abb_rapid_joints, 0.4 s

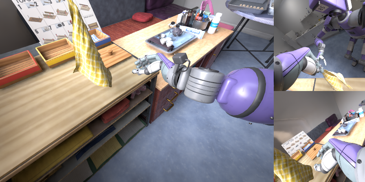R joints 98 52 -79 129 12 -44 140, 532 -1 166, 23 88 -42, 97 -25 0, 25, tips 15 27 124, 21 66 125, 4 67 126, -12 67 121. L joints 140 30 -65 49 125 -116 -68, 543 169 377, -3 -8 -100, 35 93 -8, 0, tips 11 -54 120, 20 -38 121, 2 -51 128, -12 -47 122. Torso joints 298. Base. Head 0 50. Camera 197 0 435, 64 0 -77, 0 -100 0
T_ROB_R: MoveAbsJ [98.3,52.3,-79.1,128.9,12.4,-44.1,139.6], vmax, fine, tool0;
T_ROB_R: g_MoveTo 24.6;
T_ROB_R: Set_thumb [15.3,26.9,124.0];
T_ROB_R: Set_index [21.1,66.4,125.5];
T_ROB_R: Set_middle [3.9,66.6,125.6];
T_ROB_R: Set_ring [-12.1,67.4,121.4];
T_ROB_L: MoveAbsJ [140.0,29.8,-65.1,48.6,125.4,-115.5,-68.2], vmax, fine, tool0;
T_ROB_L: g_MoveTo 0.0;
T_ROB_L: Set_thumb [11.2,-53.6,119.9];
T_ROB_L: Set_index [19.8,-38.3,120.6];
T_ROB_L: Set_middle [2.0,-50.9,127.7];
T_ROB_L: Set_ring [-12.5,-46.9,121.8];
Set_torso [297.9];
Set_base [0.0,0.0,0.0];
Set_head [0.1,50.0];

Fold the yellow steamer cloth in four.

T_ROB_R: g_MoveTo 24.8;
T_ROB_R: Set_thumb [15.3,26.0,124.1];
T_ROB_R: Set_index [21.1,66.3,125.4];
T_ROB_R: Set_middle [3.9,66.5,125.6];
T_ROB_R: Set_ring [-12.1,67.3,121.4];
T_ROB_L: Set_thumb [20.3,-82.0,101.2];
T_ROB_L: Set_index [18.2,-24.7,112.0];
T_ROB_L: Set_middle [5.8,-34.6,117.8];
T_ROB_L: Set_ring [-12.4,-47.1,121.7];
Set_base [0.0,-0.1,0.0];
Set_head [0.0,50.0];
